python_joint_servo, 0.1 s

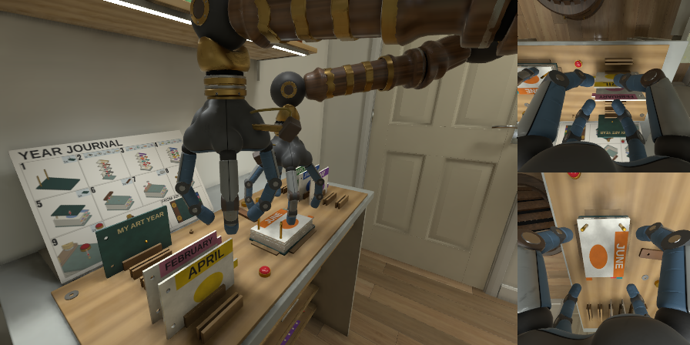R joints -1 13 -35 70 8 -80 79, 552 10 902, 0 1 -100, 70 -71 -1, 147, tips 0 -81 179, 84 0 179, 0 85 179, -84 0 179. L joints -12 -4 12 100 1 -96 -45, 505 251 988, 0 0 -100, -70 71 0, 55, tips 0 38 179, 36 0 179, 0 -37 178, -37 0 179. Torso joints 742. Base. Camera 249 504 1168, 59 -75 -30, -79 -61 -1
right.servo_j([-0.022, 0.224, -0.603, 1.228, 0.137, -1.402, 1.387])
right.gripper.move(0.147)
right.move_thumb(0.000, -0.081, 0.179)
right.move_index(0.084, 0.000, 0.179)
right.move_middle(0.000, 0.085, 0.179)
right.move_ring(-0.084, 0.000, 0.179)
left.servo_j([-0.213, -0.078, 0.217, 1.749, 0.014, -1.673, -0.790])
left.gripper.move(0.055)
left.move_thumb(0.000, 0.038, 0.179)
left.move_index(0.036, 0.000, 0.179)
left.move_middle(0.000, -0.037, 0.178)
left.move_ring(-0.037, 0.000, 0.179)
torso.move(0.742)
base.move(0.000, 0.000, 0.000)

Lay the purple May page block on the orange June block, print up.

right.servo_j([0.017, 0.196, -0.587, 1.327, 0.117, -1.482, 1.347])
right.gripper.move(0.136)
right.move_thumb(0.000, -0.078, 0.179)
right.move_index(0.073, 0.000, 0.179)
right.move_middle(0.000, 0.075, 0.179)
right.move_ring(-0.073, 0.000, 0.179)
left.gripper.move(0.086)
left.move_thumb(0.000, 0.055, 0.179)
left.move_index(0.055, 0.000, 0.179)
left.move_middle(0.000, -0.055, 0.178)
left.move_ring(-0.055, 0.000, 0.179)
